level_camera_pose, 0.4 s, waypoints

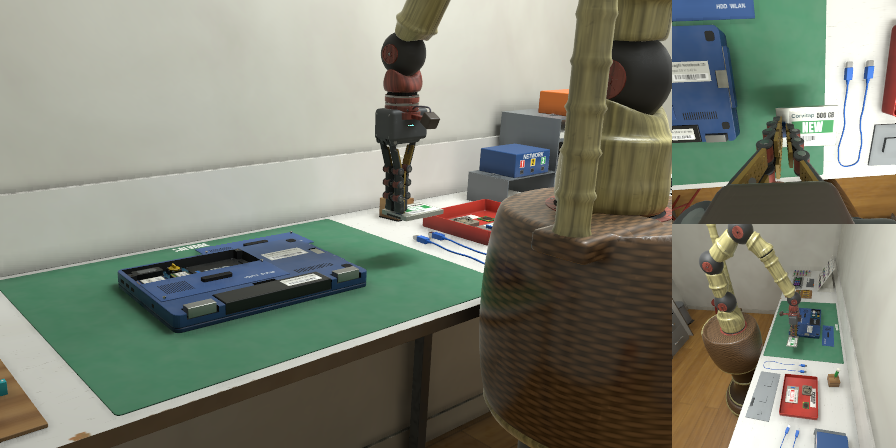R 128 319 1311, 1 100 0, 80 -1 60, 5. Base. Camera 448, 1 27 96, 100 -2 0
R532580578501600500580499560005 B500500500

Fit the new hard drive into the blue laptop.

R494580567500600500580500560000
